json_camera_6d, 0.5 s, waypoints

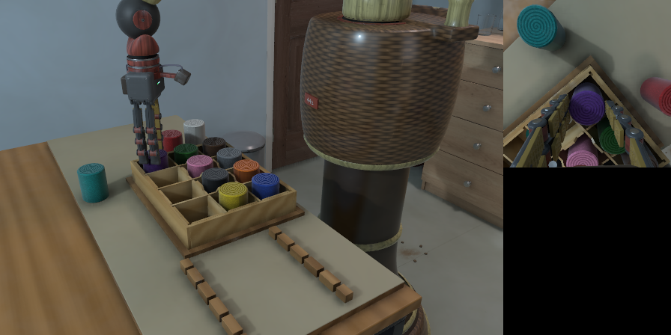R -216 -41 946, 0 89 46, 10 -46 88, 54. Base. Camera 1257, 0 -89 -45
{"arm": {"position": [-0.216, -0.041, 0.946], "rotation": [-0.995, -0.044, 0.092, 0.102, -0.456, 0.884], "gripper": 0.054}, "base": [0.000, 0.000, 0.000]}

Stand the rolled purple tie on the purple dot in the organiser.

{"arm": {"position": [-0.215, -0.037, 0.949], "rotation": [-0.995, -0.046, 0.090, 0.101, -0.455, 0.885], "gripper": 0.074}, "base": [0.000, 0.000, 0.000]}
